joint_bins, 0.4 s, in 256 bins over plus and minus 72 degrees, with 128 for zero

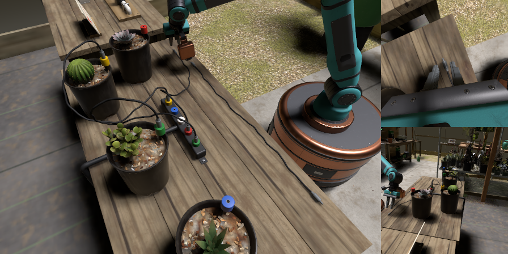R joints 31 24 85 -25 63 -104, 753 -507 65, -5 -41 -91, -99 11 0, 28. Camera 1134 459 685, -27 -57 -78, -90 44 -1

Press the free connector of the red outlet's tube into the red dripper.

128 128 129 128 127 128 64
